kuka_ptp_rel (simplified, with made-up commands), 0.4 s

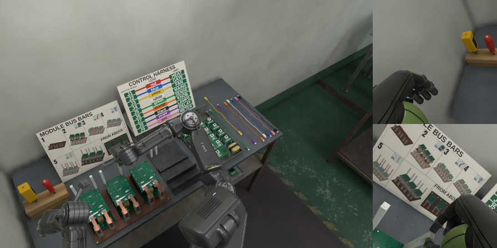R joints 118 51 -112 108 67 -88 97, 523 -289 224, 4 -1 -100, 76 -65 4, 4, tips 15 33 123, 16 60 124, 6 44 73, -10 40 64, -21 40 58. L joints 119 23 -86 85 80 -94 68, 538 79 381, 0 0 -100, -99 -14 0, 65, tips 15 -6 124, 21 -87 125, 4 -87 125, -13 -87 122, -28 -90 109. Torso joints 401. Base. Camera 92 278 1339, 13 -62 -78, -96 -27 5

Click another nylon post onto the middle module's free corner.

R: PTP_REL {A1 -1.07, A2 0.13, A3 -0.33, A4 0.37, A5 -1.07, A6 0.61, A7 0.82}
R: GRIP(10.0)
R: SET_thumb({thumb_x -0.8, thumb_y -4.7, thumb_z 1.6})
R: SET_index({index_x -1.4, index_y 7.3, index_z 1.7})
R: SET_middle({middle_x 0.1, middle_y 0.0, middle_z 1.9})
R: SET_ring({ring_x 0.1, ring_y -0.2, ring_z 2.2})
R: SET_little({little_x -0.2, little_y -0.1, little_z 2.1})
L: PTP_REL {A1 0.02, A2 0.03, A3 0.01, A4 0.07, A5 0.01, A6 -0.01, A7 0.03}
L: GRIP(65.8)
